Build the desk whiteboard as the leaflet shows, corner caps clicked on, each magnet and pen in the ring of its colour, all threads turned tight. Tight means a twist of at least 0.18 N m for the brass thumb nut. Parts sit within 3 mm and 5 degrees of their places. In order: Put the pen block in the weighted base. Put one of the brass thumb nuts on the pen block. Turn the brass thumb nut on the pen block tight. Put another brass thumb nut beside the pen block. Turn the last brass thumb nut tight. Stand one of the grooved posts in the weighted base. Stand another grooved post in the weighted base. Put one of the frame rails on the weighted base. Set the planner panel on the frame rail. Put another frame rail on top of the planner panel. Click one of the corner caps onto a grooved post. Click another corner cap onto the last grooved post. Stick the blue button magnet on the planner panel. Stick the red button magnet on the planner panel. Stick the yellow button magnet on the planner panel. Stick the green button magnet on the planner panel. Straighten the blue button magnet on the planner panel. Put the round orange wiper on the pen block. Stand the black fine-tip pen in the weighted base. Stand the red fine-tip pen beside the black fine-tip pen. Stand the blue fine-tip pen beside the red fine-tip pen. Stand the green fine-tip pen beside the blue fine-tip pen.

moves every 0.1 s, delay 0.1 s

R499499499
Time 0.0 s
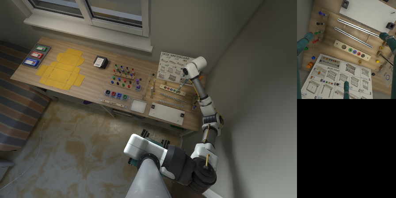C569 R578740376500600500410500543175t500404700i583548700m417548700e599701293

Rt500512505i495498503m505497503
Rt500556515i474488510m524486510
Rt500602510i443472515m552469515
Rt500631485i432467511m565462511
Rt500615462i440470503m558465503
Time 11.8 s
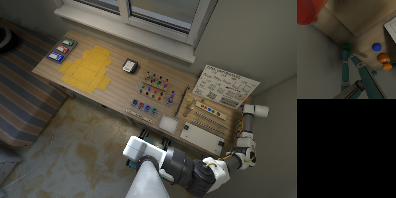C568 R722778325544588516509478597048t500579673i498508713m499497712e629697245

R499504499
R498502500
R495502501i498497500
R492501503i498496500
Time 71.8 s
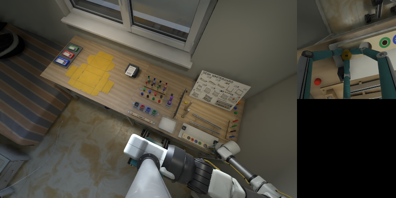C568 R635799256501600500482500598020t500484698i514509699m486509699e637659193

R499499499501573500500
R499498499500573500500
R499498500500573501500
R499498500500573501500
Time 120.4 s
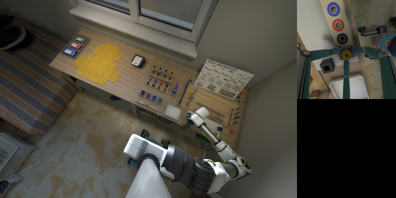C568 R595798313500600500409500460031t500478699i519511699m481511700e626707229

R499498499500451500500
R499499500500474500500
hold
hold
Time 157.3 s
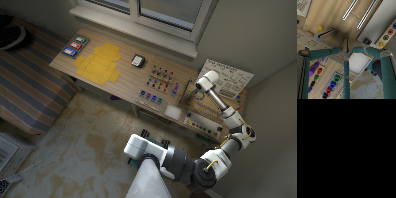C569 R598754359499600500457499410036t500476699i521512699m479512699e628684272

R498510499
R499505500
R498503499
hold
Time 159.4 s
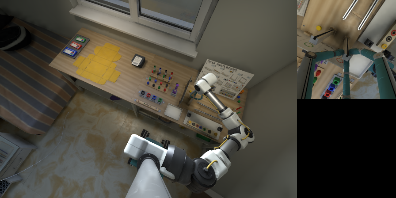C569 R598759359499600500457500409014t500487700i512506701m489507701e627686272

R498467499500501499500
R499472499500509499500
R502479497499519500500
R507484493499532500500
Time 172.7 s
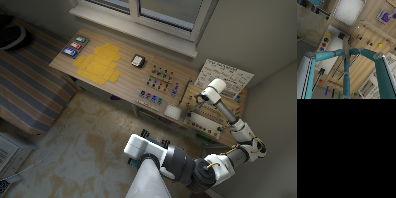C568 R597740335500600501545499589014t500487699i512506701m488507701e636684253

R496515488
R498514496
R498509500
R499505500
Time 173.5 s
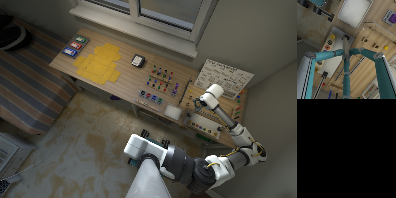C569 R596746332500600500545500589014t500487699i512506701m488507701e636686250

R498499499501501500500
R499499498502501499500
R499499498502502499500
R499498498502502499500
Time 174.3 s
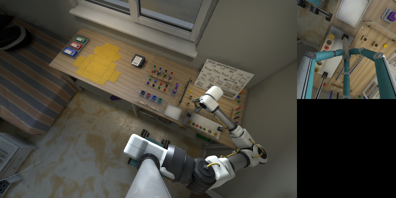C569 R597746331501600503547496588014t500487699i512506701m488507701e636686248

hold
hold
hold
R499501500
R500502501
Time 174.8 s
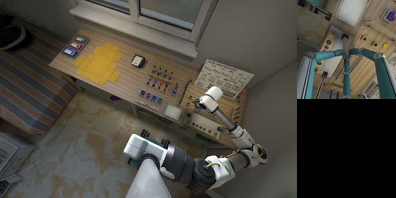C569 R597746331502600504547495588014t500487699i512506701m488507701e636686248

R499504501
R499503501
R498503500
R499503499
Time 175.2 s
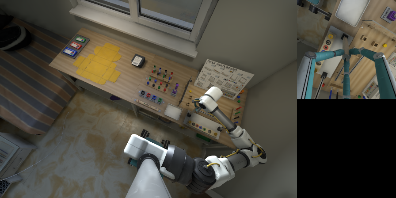C569 R597748332502600504547495588014t500487699i512506701m488507701e636687248

R499505499
R499508499
R498511500
R498512500
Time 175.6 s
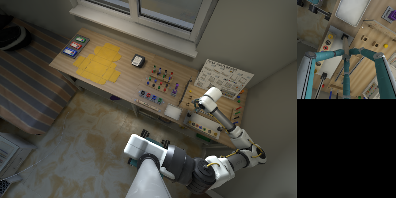C569 R597750331502600504547496588014t500487699i512506701m488507701e636687247

R498512500
R499511499
R499509499
R499506499
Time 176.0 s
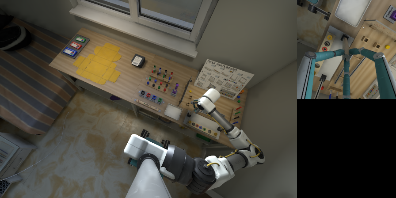C569 R597755332502600504547496588014t500487699i512506701m488507701e635689247

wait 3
Rt500499500i498499499m502498499
Rt500501500i500500501m500500501
Rt500499500i501500500m499500500
Rt500499500i501501500m499501500
Rt500497500i501501499m499501499
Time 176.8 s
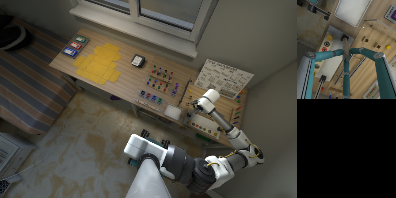C569 R597756332502600504547495588018t500486700i514507702m486508702e635690246

Rt500497500i502502500m498502500
Rt500492500i506504499m493504499
Rt500489500i509505499m491505499
Rt500492500i507504498m493504498
Rt500497500i503502499m497502499
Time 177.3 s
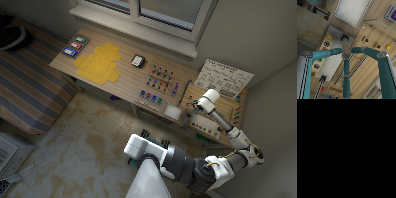C569 R597756331502600504547495588032t500478700i519511701m480511701e635690246

Rm500500499
hold
hold
hold
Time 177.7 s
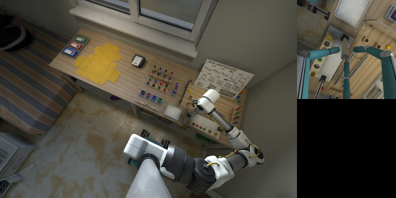C569 R597756331502600504547495588039t500474700i522513700m478513700e635690246

R498493500
R498484500
R500477500
R502476499
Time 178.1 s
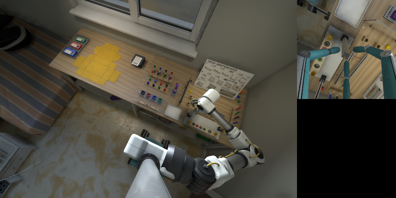C569 R597754332502600504547495588039t500474700i522513700m478513700e635689247

R509480498
R519487498
R534497498499499500500e508486485
R549507498e509485480
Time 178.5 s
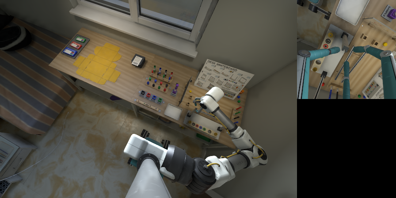C569 R600748331502600504547495588039t500474700i522513700m478513700e637686246

R560518499499499501500
R564529500499499501500
R560542502499498500500
R553553503499498500500
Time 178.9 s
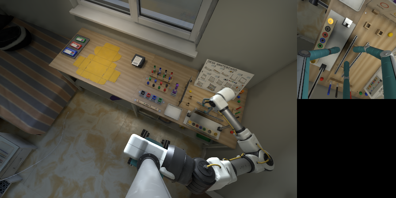C568 R619753331501600503546497589039t500474700i522513700m478513700e639682240

R544562503499498500500
R539566502
R534565501499499499500
R529562499499498499500
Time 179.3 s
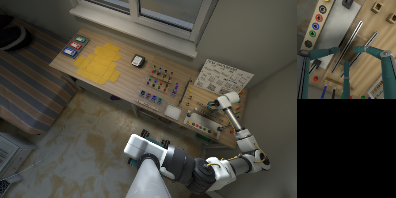C569 R635773332500600501544499590039t500474700i522513700m478513700e637687240

R520553499
R511541499
R504526500
R500514499
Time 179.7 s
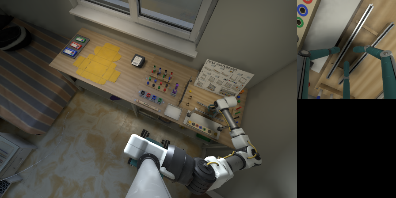C569 R644792332500600499543501590039t500474700i522513700m478513700e632694244

R498507499
R498503499
R499502499
hold
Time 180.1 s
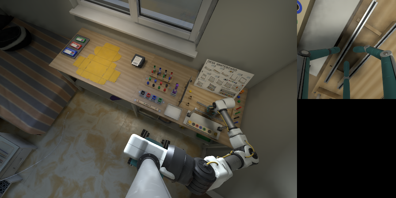C569 R644797332500600500543500590039t500474700i522513700m478513700e631696245

hold
hold
R499505500e499500503
R499512500e498502505
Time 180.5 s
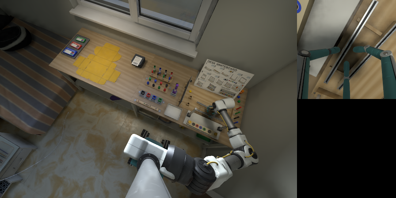C568 R644797332500600500543500590039t500474700i522513700m478513700e631696245

R499517500501500501500
R499516500
R499512499
R498507499500500500500
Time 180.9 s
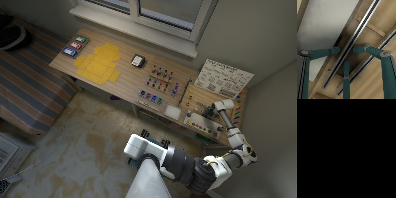C569 R644803332499600501543500590039t500474700i522513700m478513700e630697246

hold
hold
R499499500
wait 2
Rt500512500i489494500m511494500
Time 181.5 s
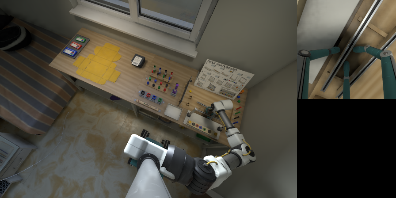C568 R644805332499600500543500590039t500474700i522513700m478513700e630698247

hold
Rt500510500
Rt500505500i496498500m504497500
Rt500507499i496496499m504496499
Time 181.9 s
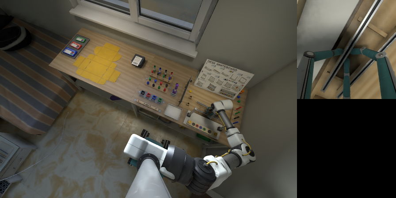C568 R644805332499600500543500590019t500484700i513508700m487508700e630698247

Rt500509498i495494498m504494499
Rt500510496i494493497m505493498
Rt500511495i493491496m505491497
Rt500512494i493490496m506490496
Rt500513495i494489496m506489496
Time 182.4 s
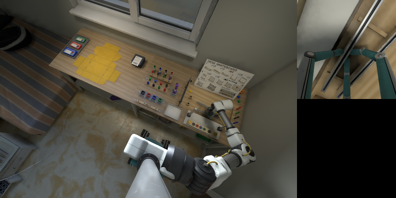C569 R644805332499600500543500590015t500485700i511508699m488508700e630698247

hold
hold
R499489499
R499480499
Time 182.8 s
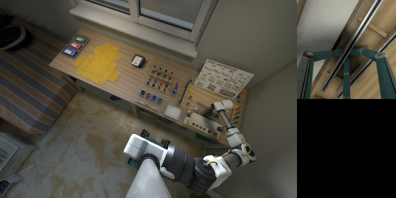C569 R644804332499600500543500590015t500485699i511507699m489507700e630698246

R499468499
R499461499
R501449502501501501500
R503439505501501502500
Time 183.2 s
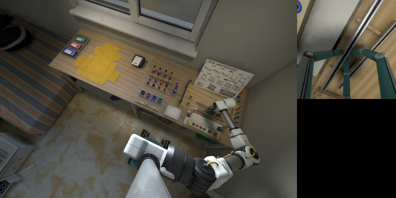C569 R644795332500600501543500590015t500485699i511507699m489507700e632695244

R504430506
R502427505
R497427499e512472492
R491428491e513469485
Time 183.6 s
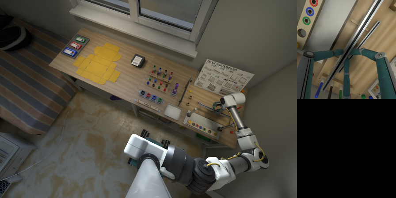C569 R645769334498600502544499590015t500485699i511507699m489507700e637685241

R482433479500500500500
R474439469
R469449462500500501500
R468458461
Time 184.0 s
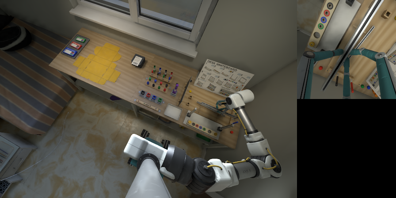C569 R640750327498600503544498590015t500485699i511507699m489507700e641677235

R471473466500501502500
R477487473500501502500
R486501484
R493509492
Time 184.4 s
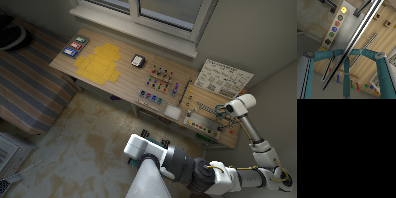C568 R631741316497600503544498590015t500485699i511507699m489507700e642671224

R497511498500500501500
R499509500
R499505500
R498503500
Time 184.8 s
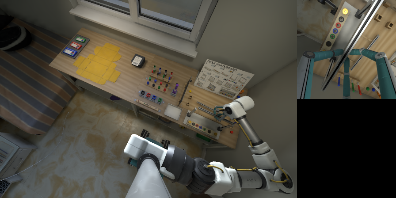C568 R630745315496600503545499589015t500485699i511507699m489507700e642671222

hold
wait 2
R498499499
R497499500
R497501500
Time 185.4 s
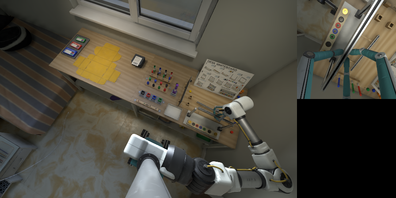C568 R630746315496600503545499589015t500485699i511507699m489507700e642671222

R497502500
R498504500
R499504499
R499505499
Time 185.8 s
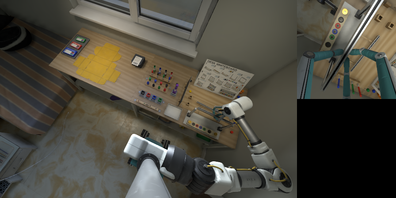C568 R630747316496600503545499589015t500485699i511507699m489507700e642672222

R499505499
R499506499
R500505499
R500506499
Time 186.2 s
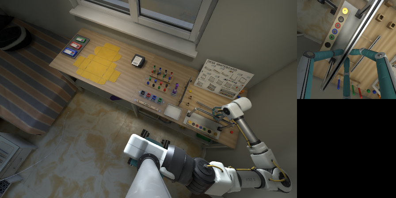C568 R630750315496600503545499590015t500485699i511507699m489507700e642673222

R500505500
R499506500
R498505500
R498505499
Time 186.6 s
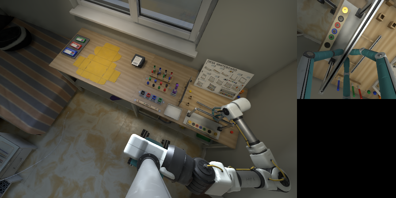C568 R630752315496600503545499590015t500485699i511507699m489507700e641673222

R499503499
R499502499
hold
R498499500
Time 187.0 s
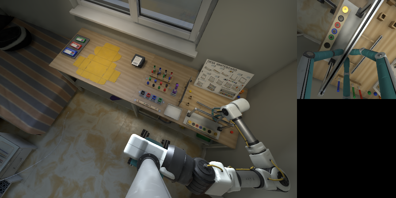C568 R630754315496600503545499589015t500485699i511507699m489507700e641674222

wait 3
R498499500500500498500
R497500500500500497500
R497501499500500496500
R497503499500500496500
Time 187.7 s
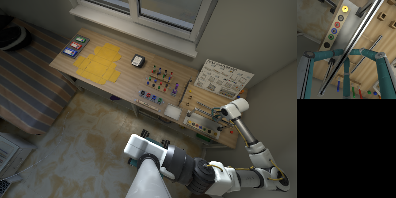C568 R630754316497600503545498589015t500485699i511507699m489507700e641674222

R497508499
R498514499
R498524499
R499533500
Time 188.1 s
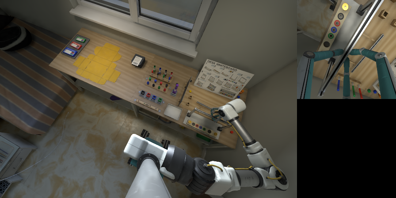C568 R630757315501600503545497589015t500485699i511507699m489507700e641676223

R498540500
R499543500500500499500
R499544499
R498544499e495515505
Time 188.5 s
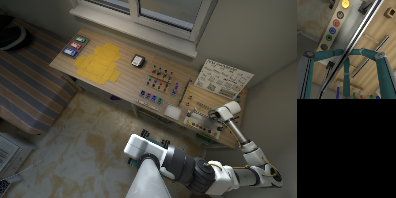C568 R630770315501600503545497589015t500485699i511507699m489507700e639681224

R499543499
R499542500
R499537500
R498530500
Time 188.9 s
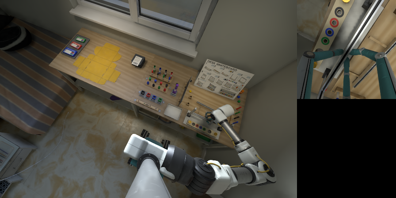C568 R630785315501600503545497589015t500485699i511507699m489507700e637686226

R498523499
R499516499
R499510499
R499506499
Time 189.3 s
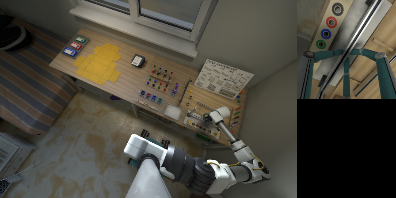C568 R630795315501600503544497590015t500485699i511507699m489507700e635691227

R499502500
hold
hold
hold
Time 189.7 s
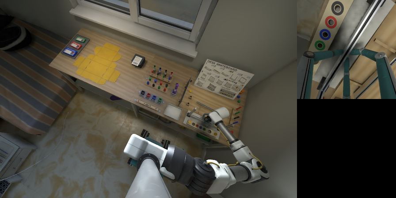C568 R630796315501600503544497590015t500485699i511507699m489507699e635692227

Rt500501500i501500500m500499500
Rt500499500i500500501m500500501
Ri501500500m499500500
R499497499t500499500i501500500m499500500
R499489499t500499499i502501499m498501499
R498479500t500498500i503501500m497501500
R496474504500496500500t500492500i509504500m491505500
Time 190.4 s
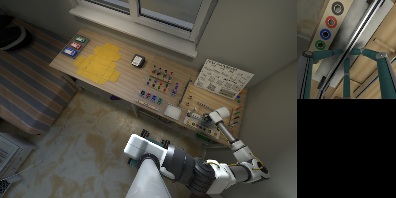C568 R630795315501600503544497590020t500482699i513509699m487508700e635691227

R492475510500490500500t500492500
R484474523499480500500t500495500m494503500
R476471537499472499500
R469467550499464499500
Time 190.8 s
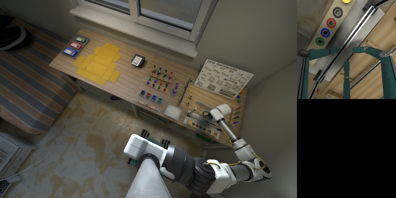C568 R627786320501600503531497595037t500475699i521512699m479513700e636689229

R465466558499461499500i501500500e493501556
R463465562499459499500
R462465564499458499500
R462466564499457500500
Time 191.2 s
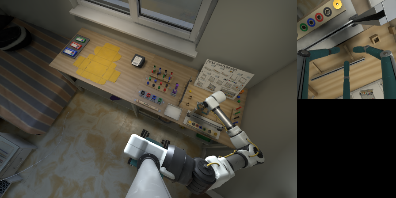C568 R616775340501600502486498599038t500475699i522512699m479513700e634690246

R464467565499456500500
R465473566499456500500
R465480568499456499500
R463491568499460499500
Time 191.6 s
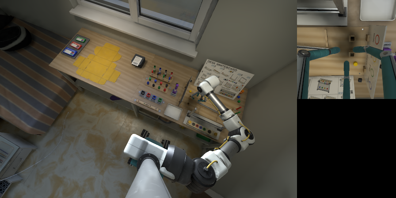C569 R604765362500600501439499579038t500475699i522512699m479513700e627688269

R463499565500466499500
R468506554500474500500
R475511540501481500500
R485516524501488500500
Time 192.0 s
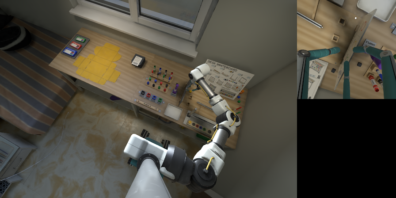C569 R594765383500600499413500550038t500475699i522512699m478513700e613685291

R492521511e484504511
R497524503
R499523500
R498518499
